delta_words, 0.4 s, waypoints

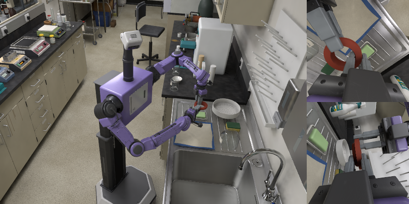R 352 1050 1416, 58 0 81, 0 -100 0, 20. L 359 1042 1478, 0 100 1, -40 -1 91, 19. Base. Camera 1233, 2 58 81, 100 -4 0

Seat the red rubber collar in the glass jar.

R left 1 away 1 tipaway 0 close 1 L right 0 tipaway 0 close 19 B500500500
